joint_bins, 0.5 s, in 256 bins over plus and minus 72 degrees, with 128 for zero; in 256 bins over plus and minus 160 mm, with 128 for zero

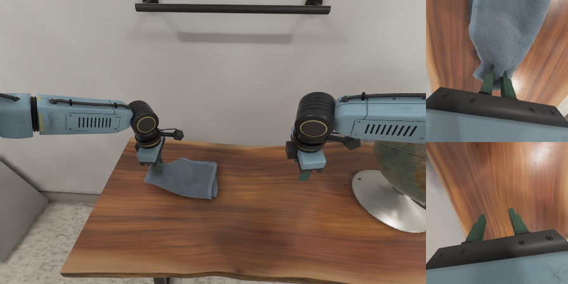R joints 90 41 -107 108 73 -83 -21, 445 -220 921, 14 -21 -97, -99 -3 -13, 50. L joints 85 37 -112 87 86 -64 -37, 483 213 839, 1 -1 -100, -100 -1 -1, 16. Torso joints 314. Camera 102 5 1349, 71 5 -71, 7 -100 0

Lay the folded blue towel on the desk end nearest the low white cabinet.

128 128 128 128 128 128 128 116 123 137 124 123 127 134 115 19 128
